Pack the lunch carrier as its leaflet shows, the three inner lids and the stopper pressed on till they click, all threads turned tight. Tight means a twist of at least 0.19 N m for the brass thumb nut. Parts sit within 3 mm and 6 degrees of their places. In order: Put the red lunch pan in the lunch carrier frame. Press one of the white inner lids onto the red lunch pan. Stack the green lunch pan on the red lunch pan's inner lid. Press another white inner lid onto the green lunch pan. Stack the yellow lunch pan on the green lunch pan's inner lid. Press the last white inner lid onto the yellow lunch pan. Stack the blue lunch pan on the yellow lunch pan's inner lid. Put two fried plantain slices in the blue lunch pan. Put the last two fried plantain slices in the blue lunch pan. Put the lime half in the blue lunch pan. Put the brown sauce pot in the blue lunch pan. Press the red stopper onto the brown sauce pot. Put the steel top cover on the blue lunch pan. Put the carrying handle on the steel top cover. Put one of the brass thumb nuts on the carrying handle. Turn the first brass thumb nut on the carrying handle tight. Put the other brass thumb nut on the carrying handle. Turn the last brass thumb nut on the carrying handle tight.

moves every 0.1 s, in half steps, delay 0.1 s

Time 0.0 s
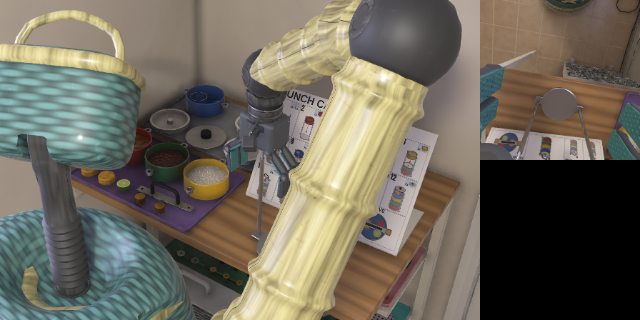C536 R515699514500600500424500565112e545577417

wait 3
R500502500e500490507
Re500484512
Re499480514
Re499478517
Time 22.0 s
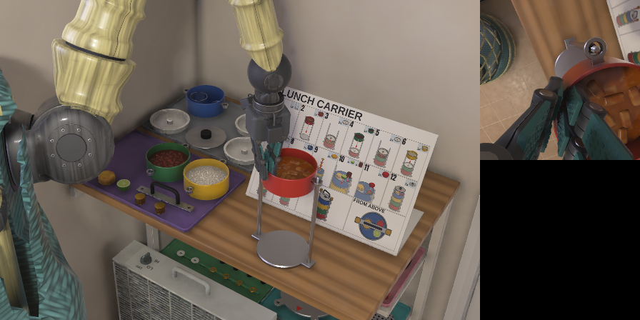C536 R518716545501600500595499530008e479544534

R497512499
R497508499
hold
hold
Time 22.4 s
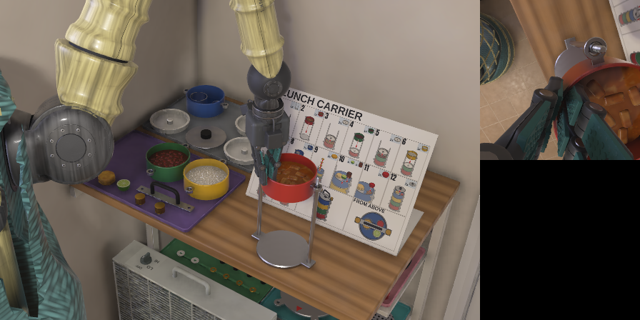C536 R518719545501600500595499530008e483546534

R499494498
hold
hold
R500518500
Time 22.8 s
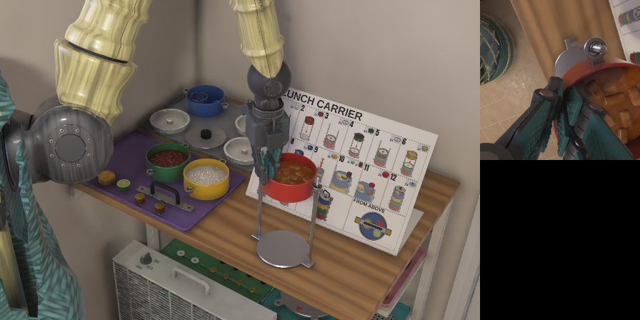C536 R518719545501600500595499530008e483546534

R497542499
R500568500
R502584499
R500592500
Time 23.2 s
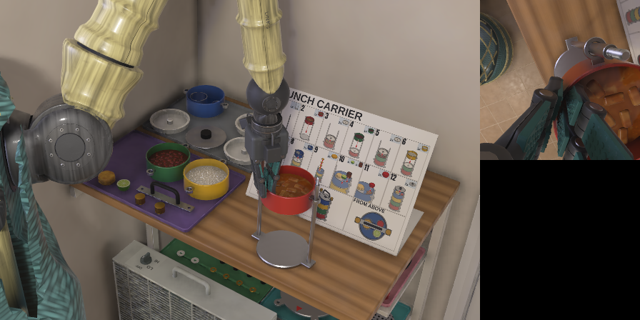C536 R518730545501600500595499530008e493552537

R498592501
R497592499
R499588498
R499574498
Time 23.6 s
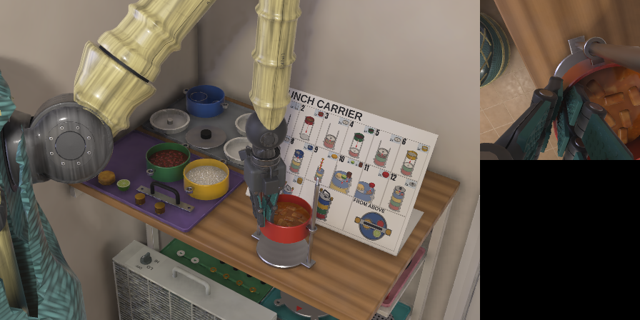C536 R518751545501600500595499530008e515570540

R499558498
R497538499
R497524499
R497518499
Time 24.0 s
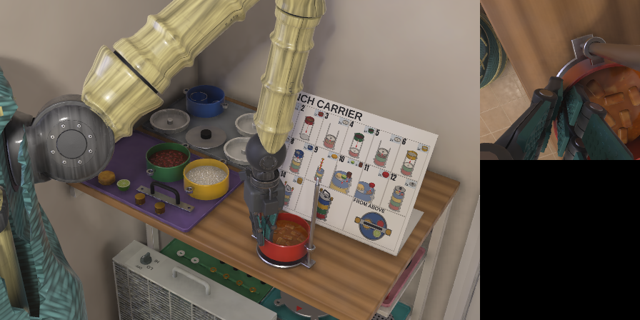C536 R518763545501600500595499530008e527584541

R499518498e512524504
R500510500
hold
hold
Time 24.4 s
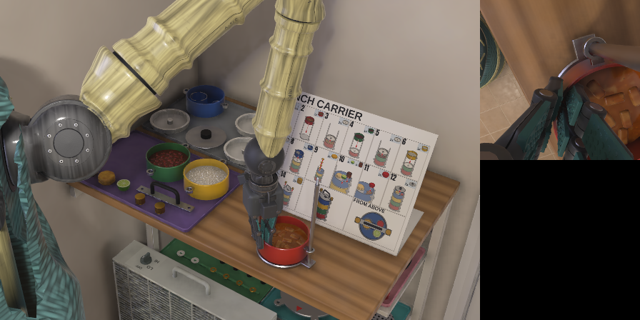C536 R518765545502600500595498530008e529588542

R500504500
R500502500500500500514
hold
hold
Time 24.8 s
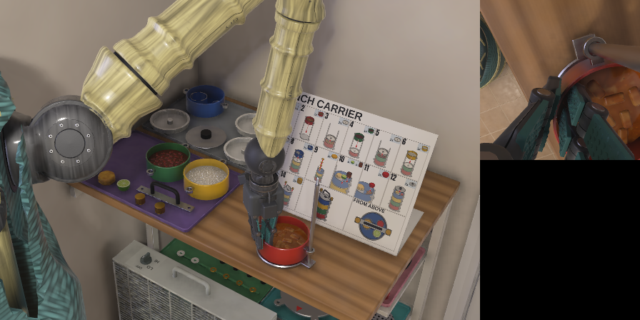C536 R518766545501600500595499530019e528587542

hold
hold
R499498498
hold
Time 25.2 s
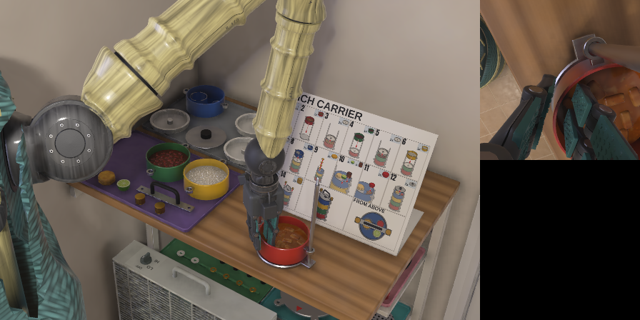C536 R518766545502600500595498530022e529588542

hold
hold
R497476499
R497452499
R497426499
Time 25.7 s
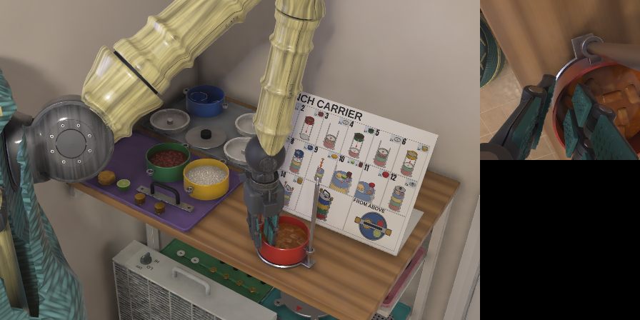C536 R518763545502600500595498530022e527586541

R496408498
R497396499
R496394498
R497394499
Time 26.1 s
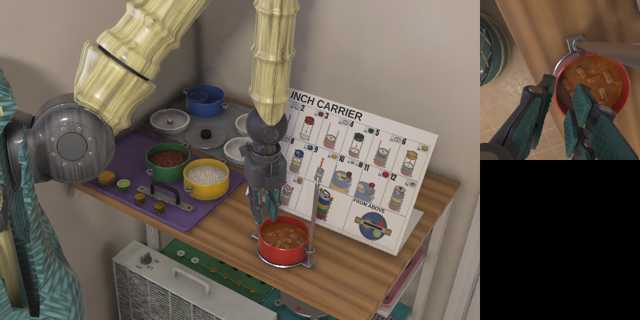C536 R518743545502600501595498530022e512567539

R498396501
R499394505
R489390513e365426485
R471398534500504500500e361442497
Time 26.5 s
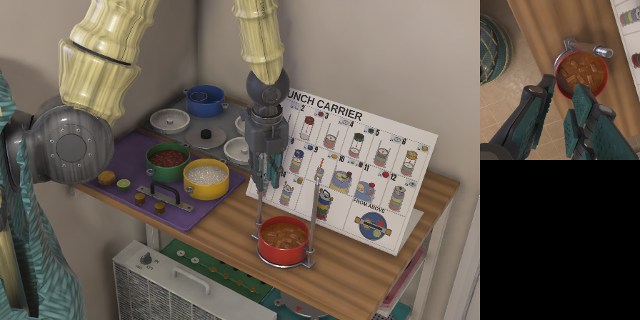C536 R518720546502600501595498530022e487548535

R456416559501506502500e358464520
R444450590499508503500e372490547
R440480610498512501508e394510564
R444506620498512501500e420526573
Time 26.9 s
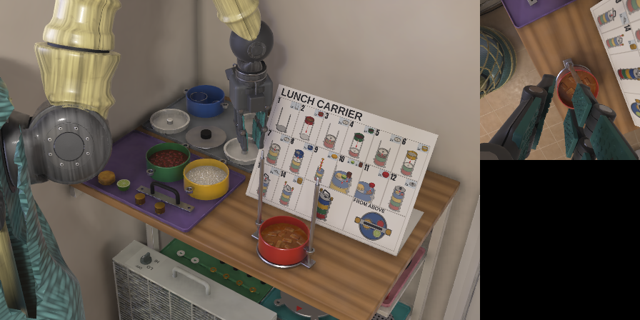C536 R508704560502600501597498525022e458539538

R450522623499512503514
R459536622502512503500
R469546623502512503507
R481554623501512502500
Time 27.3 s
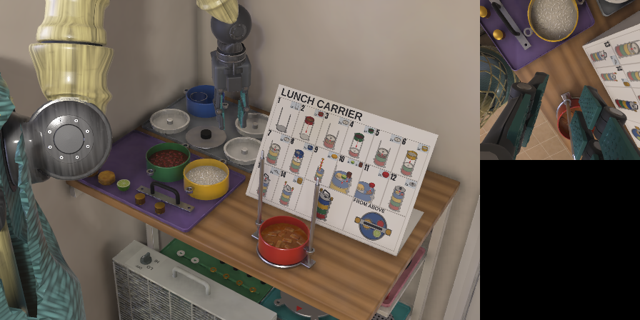C536 R498711589501600499599499514044e440551561

R488560624501512502506
R498564620503512501500
R507564617503512501506
R518568615503512501500
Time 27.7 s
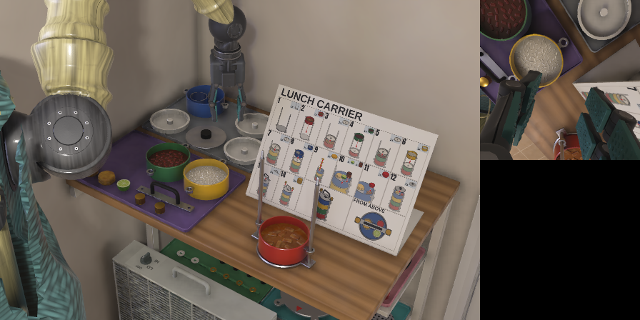C536 R498722612501600499600499506054e437564575

R524572614503510501503
R531574610503510501500
R535574605503510501500
R537572592503510501500
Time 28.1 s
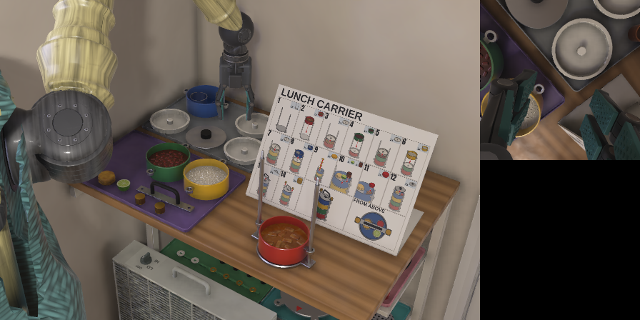C536 R504737636500600499600499498060e438584591

R536566579503508501500
R528552555503506501500
R518538534
R507520515
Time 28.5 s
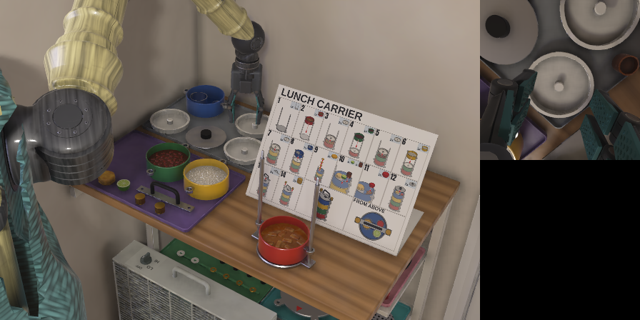C536 R511750651500600499600500493060e443603601

R501506502
hold
hold
R498518489500500500488
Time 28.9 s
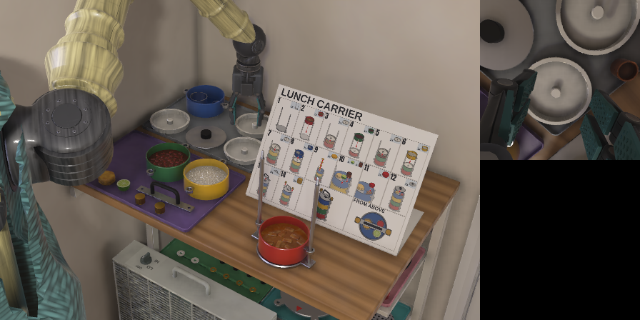C536 R511751652500600500600500493060e445606602

R498538480500500500472
R498554473
R498560473502500499495
R498558480
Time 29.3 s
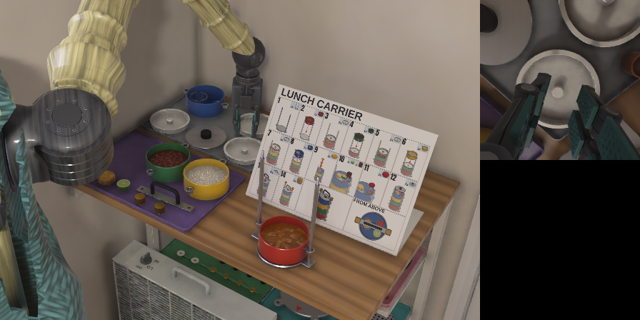C536 R511760648500600500600500493030e447609603

R498550489
R497544495
R499536498
R499520498
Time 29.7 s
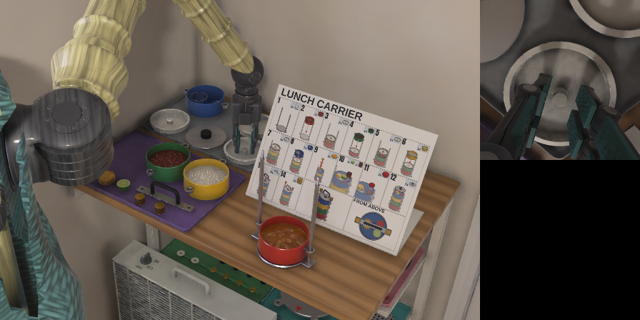C536 R511771646500600500600500493029e451616605

hold
hold
R498498501500500500470
hold
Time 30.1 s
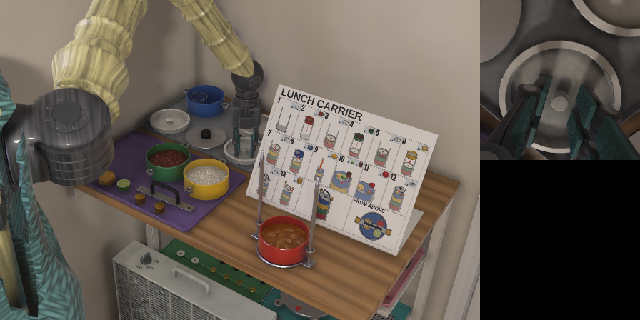C536 R511773646500600500600500493029e452618605

hold
R499498498
hold
hold
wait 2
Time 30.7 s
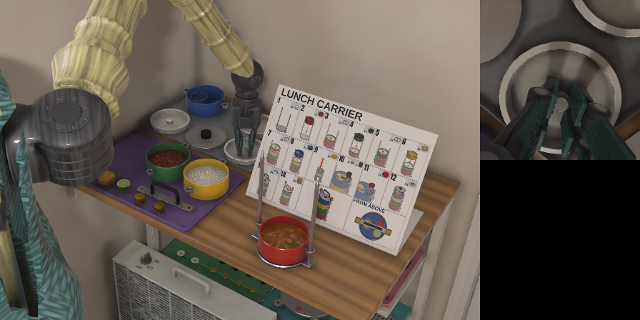C536 R511773646500600500600500493014e451618605

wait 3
R499474498
R498448497
R495422496500502500500
R496408493
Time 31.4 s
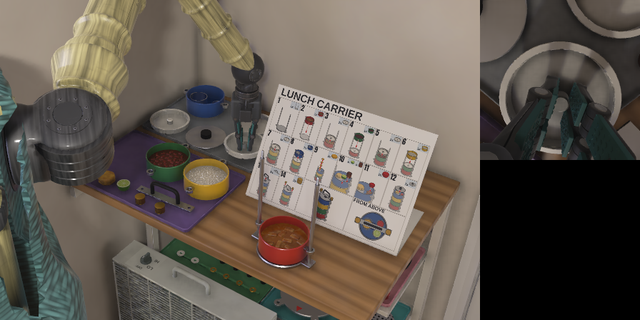C536 R510764646500600501600500492014e449610603

R496390489
R493380481498502501500
R491376473498504501500
R486378462497506499500
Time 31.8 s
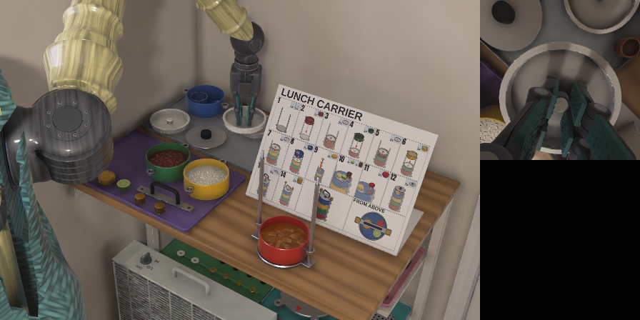C536 R509742643500600501600500491014e444596598

R483384448499508498500
R479394433500510500500
R479412415498514501500
R482430396498518501500
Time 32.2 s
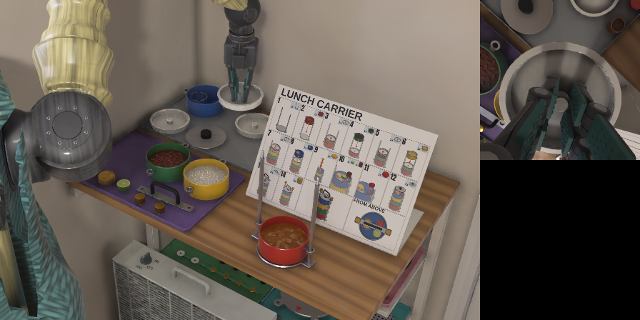C536 R505716628500600501599500483014e433572583

R485450385498520501500
R492466379497520499500
R504476374496522500500
R515480374498522501500
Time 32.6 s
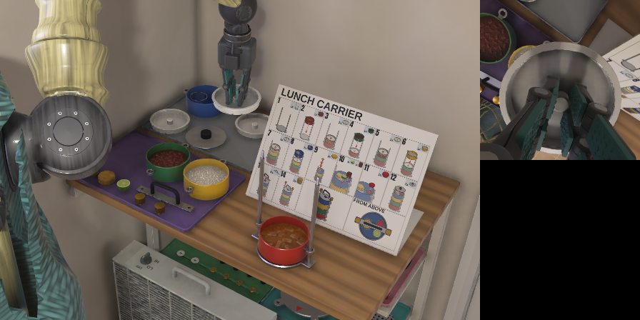C536 R503708606501600501595500470014e430561573

R528484376498522501500
R539490374497522499500
R549494380497522499500
R558498386497522499500
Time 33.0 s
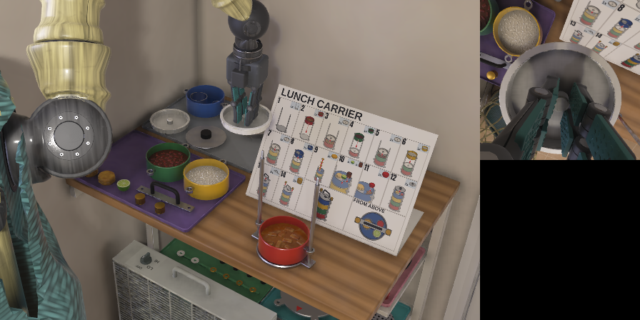C536 R509705579500600501589500455014e436552563

R570500391497522499500
R577500398497522499500
R573502412497518499500
R564504429499514498500
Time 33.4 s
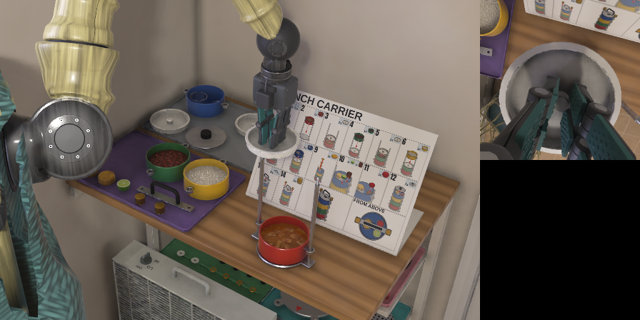C536 R524705557499600501581501441014e451549556

R545512454499510498500
R527518475
R510514489499502498500
R502504496
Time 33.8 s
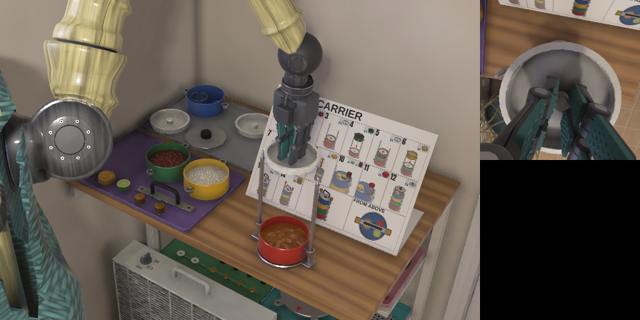C536 R532708548500600500577500437014e464550554

hold
hold
R494516501
R490538503
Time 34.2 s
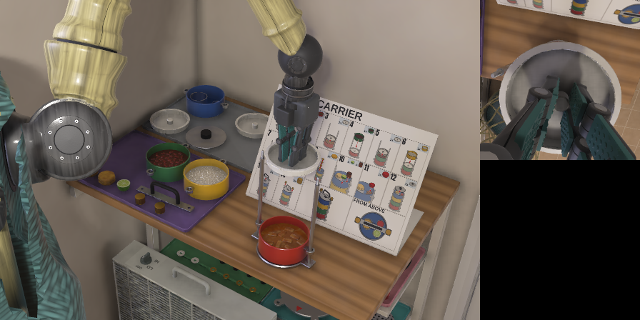C536 R532708548500600501577500436014e465550554

R494562501502500499500e567516488
R498578501503500498500e598522474
R500588500503500498500e619530466
R502590499503500498500
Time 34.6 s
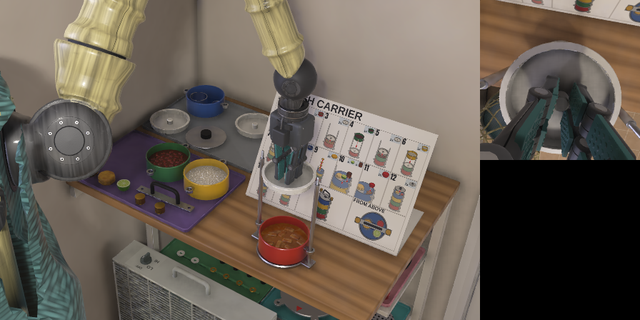C536 R531723548501600501577500437014e478554552

R500592500505500497500
R500592500504500495500
R499588498
R499580498503502498500
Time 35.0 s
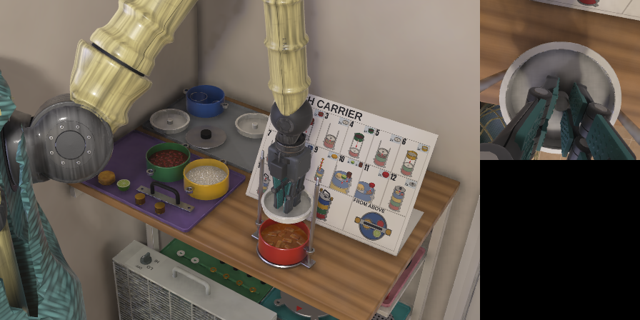C536 R531743548503600503577500437014e507564541

R498562501
R498544501503500498500
R496530500
R495524499
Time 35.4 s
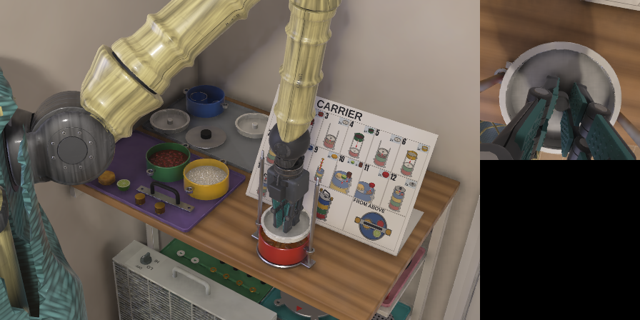C536 R531757549504600506577501436014e531580527

R496516498e517520497
R497510499e506512506
R496504498e501506506
R495500496e499502505
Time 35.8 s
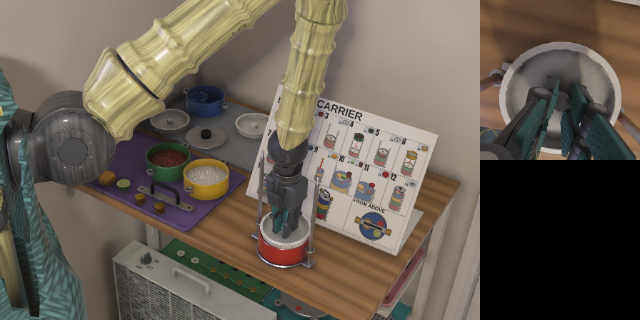C536 R531760548504600506577501436014e533583526

hold
R498500497498500501500
R499502498495500503500
R499504498493500504500
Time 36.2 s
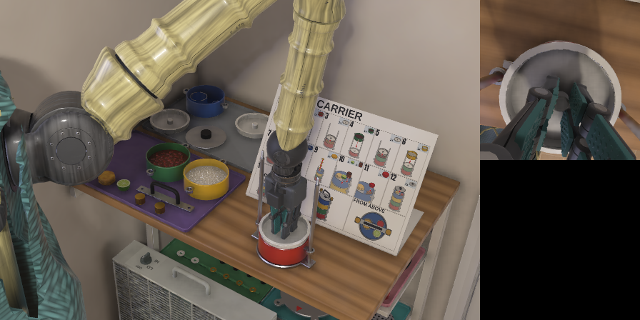C536 R531760548503600505577501436014e533583528

R498504501495500503500
R498504501497500502500
R500506500
R502508499
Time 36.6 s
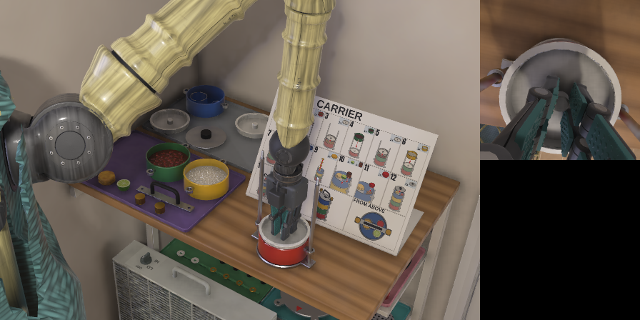C536 R531761548501600501577500436014e528583538

R501512502
R500514500
R500516500
R500518500
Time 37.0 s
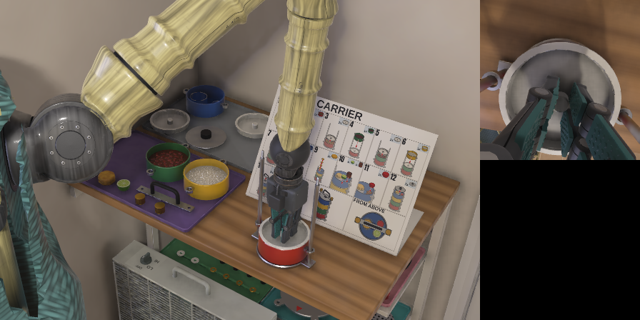C536 R531763548501600501577500436014e529585538

hold
R499514498
R499502498
R499488498
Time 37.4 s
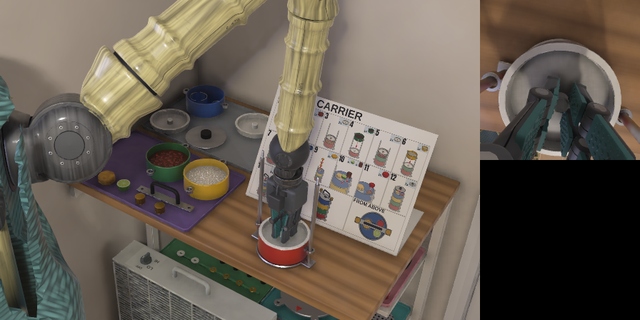C536 R531764548501600502577500436013e530585537

R499484498
hold
R496492498500500500500
hold
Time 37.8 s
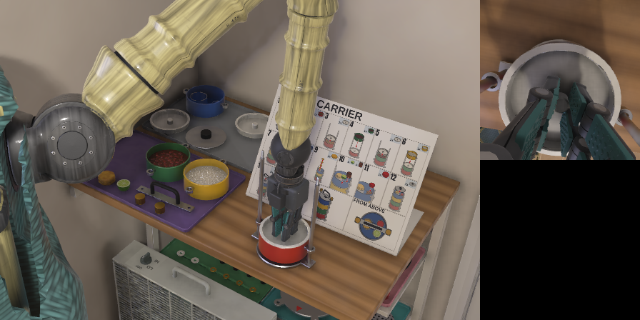C536 R531762549501600502577501436013e528584538

hold
hold
R499500498
R499506498500500500516
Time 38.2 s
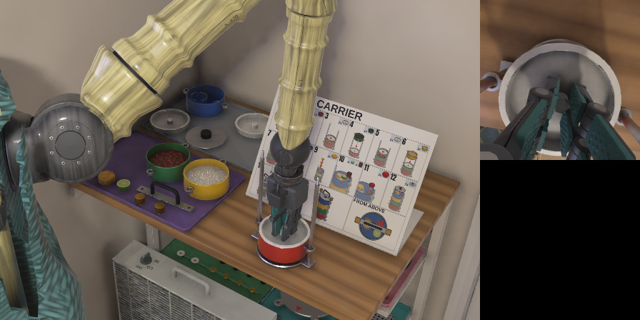C536 R531762548501600502577501436013e528584538

hold
hold
hold
hold
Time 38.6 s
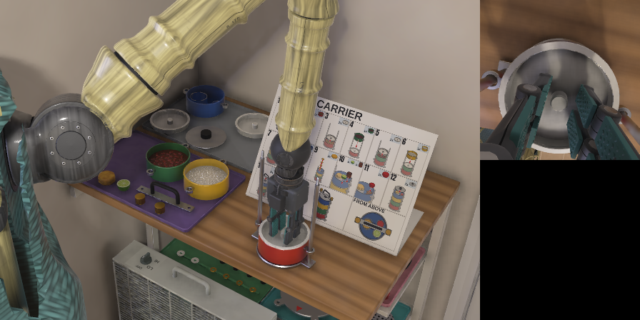C536 R531763548500600502577501436030e529585538

hold
hold
R500478500
R500454500
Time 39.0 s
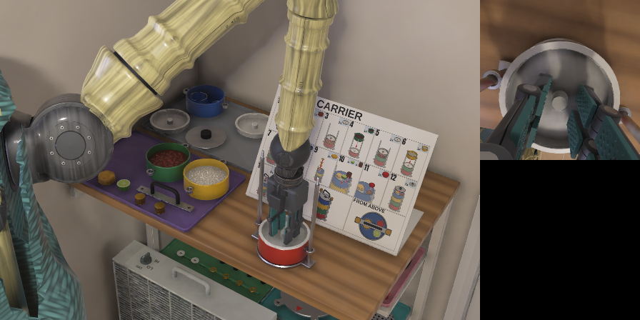C536 R531762548500600502577501436029e528583538

R497428499
R493408497
R492396498
R492396498
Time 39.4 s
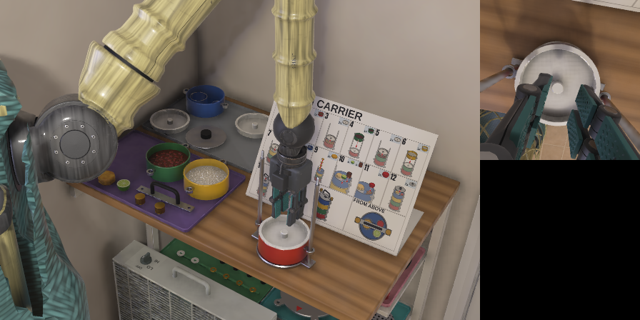C536 R532746548501600502577501436029e514571542

R493396500
R495396499e373446534
R497394502498496501500
R495394508498490501500
